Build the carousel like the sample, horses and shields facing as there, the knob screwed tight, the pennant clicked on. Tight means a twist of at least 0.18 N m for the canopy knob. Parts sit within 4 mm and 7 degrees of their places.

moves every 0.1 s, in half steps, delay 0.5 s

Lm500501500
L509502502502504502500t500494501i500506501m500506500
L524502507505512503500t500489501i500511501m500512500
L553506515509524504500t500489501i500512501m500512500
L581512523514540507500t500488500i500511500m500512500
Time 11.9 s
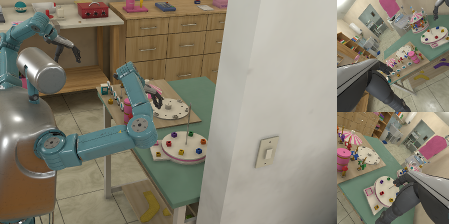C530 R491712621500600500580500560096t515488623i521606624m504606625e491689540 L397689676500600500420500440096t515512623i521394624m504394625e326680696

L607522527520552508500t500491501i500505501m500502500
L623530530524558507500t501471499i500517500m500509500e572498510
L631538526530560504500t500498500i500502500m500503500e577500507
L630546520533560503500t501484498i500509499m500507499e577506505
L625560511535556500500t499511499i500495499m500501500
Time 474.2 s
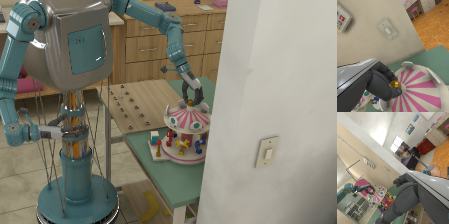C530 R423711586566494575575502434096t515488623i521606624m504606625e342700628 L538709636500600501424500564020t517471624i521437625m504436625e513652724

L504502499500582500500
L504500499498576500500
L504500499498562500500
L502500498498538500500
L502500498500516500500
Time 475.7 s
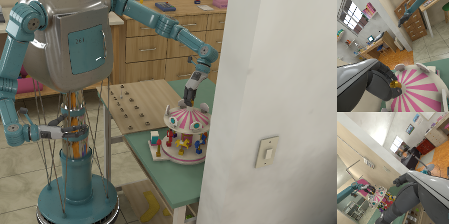C530 R423711586566494575575502434096t515488623i521606624m504606625e342700628 L538709637500600500546500589021t516472624i521437625m504436625e509651712

L497500497498422500500t501502499i500498500
L500498498498422500500t500501500
L502500498498420502500
L503500497500412500500
L503500497500404500500t499499500i500499500
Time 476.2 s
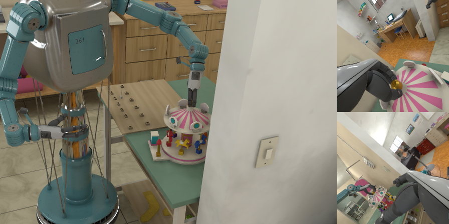C530 R423711586566494575575502434096t515488623i521606624m504606625e342700628 L539709636501600501498499600027t516475625i521433625m504433625e513649725

L504498499500400500500
L502500500500400500500
L502500500500400500500m500499500
L502500500502400500500
L500500502502400500500
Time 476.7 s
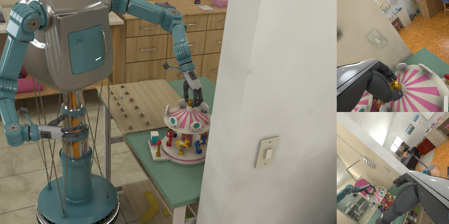C530 R423711586566494575575502434096t515488623i521606624m504606625e342700628 L539709636500600501427499568031t516477624i521431625m504431625e513649723

L500502502502402500500
L500502502500414500500
L498500500500434500500
L498500502502462500500
L498502502
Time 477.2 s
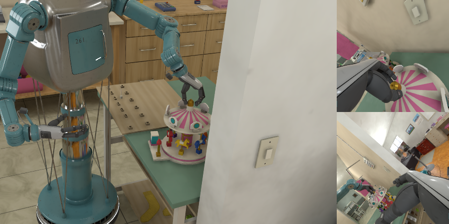C530 R423711586566494575575502434096t515488623i521606624m504606625e342700628 L540709636500600500401500487031t515476624i521430625m504430625e504652703

L500500502500498500500
L500500500
hold
hold
L498502500t500495500i500505500m500504500
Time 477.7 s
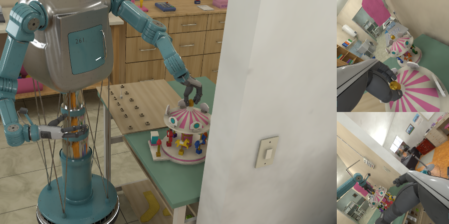C530 R423712586566494575575502434096t515488623i521606624m504606625e342700628 L540709636500600500424500435031t515476624i521430625m504430625e493650687

L497502503502500500500
Lt500495500i500505500m500504500
L500500500t500501500i500505500m500504500
Li500501500m500504501
Lm500504501
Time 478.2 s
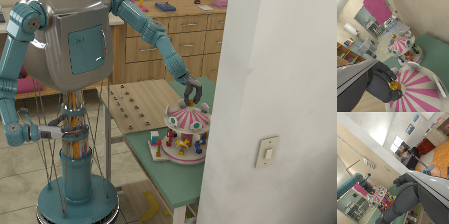C530 R423712586566494575575502434096t515488623i521606624m504606625e342700628 L539709636500600500424500435031t515476624i521431625m504430625e493651687

Lt500495499i500504499m501500500
L500500498500502500500t501486497i500510497m501502498
L500500498500514500500t501481495i500513496m500504497e519500520
L500500500500530500500t501483495
L500500500498552500500t501483495i499513496m500506498
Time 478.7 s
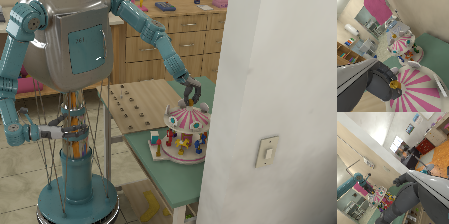C530 R423711586566494575575502434096t515488623i521606624m504606625e342700628 L539709636500600501424500435024t515474625i521435626m504436626e493651687

L500500500500570500500t501481494i499514495m501507497
L500500500500574500500t502480493i499515495
L500500500500570500500t502477492i499516494m501508497e540494569
L500500500500566502500
L500498498500564502500
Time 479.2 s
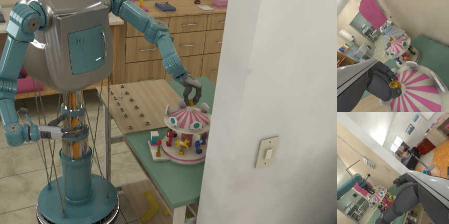C530 R423711586566494575575502434096t515488623i521606624m504606625e342700628 L539709636500600500412500452020t516471624i522437625m504436625e499652695

L500498498500562500500m500507497
L500498498498556500500
L500498500498534500500
hold
L502500498500502500500
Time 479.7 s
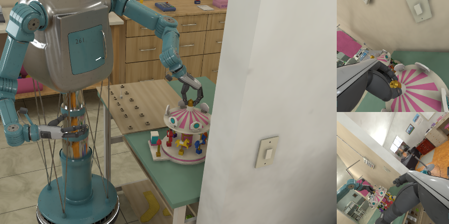C530 R423711586566494575575502434096t515488623i521606624m504606625e342700628 L539709636500600501401500512019t516471624i522438625m504437625e509652712

hold
hold
L502498498500496500500t500488497i499508498m500503499
L502498498500488500500t499500500i500501500m500501500
L502498498500478500500t500501500i500499500m500499500
